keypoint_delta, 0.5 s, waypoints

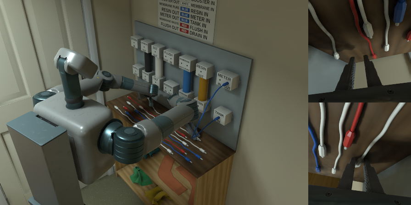R 238 1024 1277, 51 76 -41, 63 0 78, 22. L -113 989 1699, -35 61 71, -90 0 -44, 22. Base. Camera 1042, -1 52 85, 100 2 0

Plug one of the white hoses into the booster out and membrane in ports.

R501500499512501518485501483 L500500500 B500500500
